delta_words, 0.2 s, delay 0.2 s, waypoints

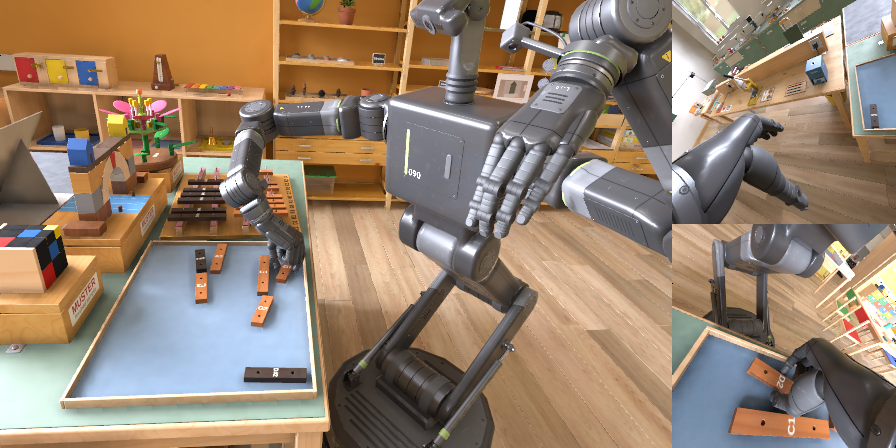R -83 564 906, 0 100 0, 99 0 -15, 17, tips 15 24 124, 15 70 125, 6 43 74, -10 40 66, -21 39 59. L 206 183 446, 0 100 0, 76 0 65, 96, tips 15 12 123, 21 -106 124, 4 -106 125, -13 -107 122, -28 -104 102. Base. Camera 586, 3 44 90, 100 -7 0

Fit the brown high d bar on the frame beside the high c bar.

R right 0 cw 1 close 7t500505500i500496500m500500500r500500498l499500500 L near 1 tipaway 0 B500500500
